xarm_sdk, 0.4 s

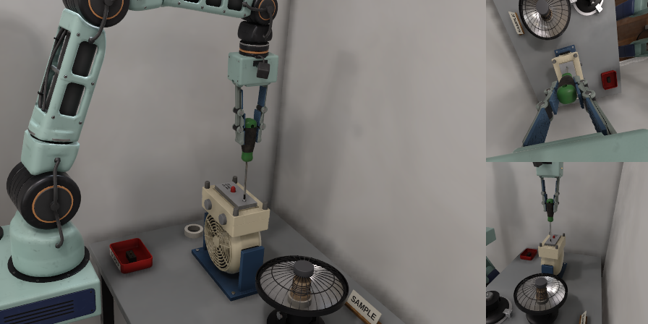R 491 60 400, 1 -1 -100, -100 0 -1, 31. Base. Camera -111 -945 841, 47 79 -40, 87 -48 7
arm.set_servo_cartesian([490.8, 60.4, 400.2, -179.6, -0.7, -89.9])
arm.set_gripper_position(190)
base.move(0.0, 0.0, 0.0)

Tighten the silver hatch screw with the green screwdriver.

arm.set_servo_cartesian([493.4, 59.0, 397.2, -180.0, -0.3, -140.9])
arm.set_gripper_position(134)
base.move(-0.1, 0.0, 0.0)
